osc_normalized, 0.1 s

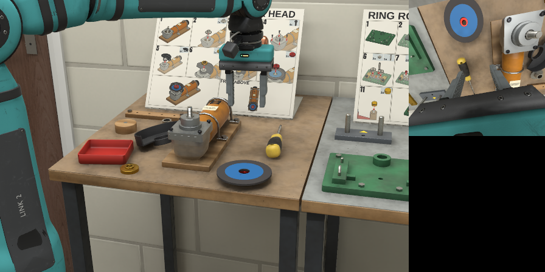R 398 -379 134, 0 0 -100, 19 98 0, 58. Camera -780 -347 532, 92 5 -38, 4 -100 -3

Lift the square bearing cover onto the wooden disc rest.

[-0.027, 0.130, 0.066, -0.003, 0.001, -0.018, -0.05]
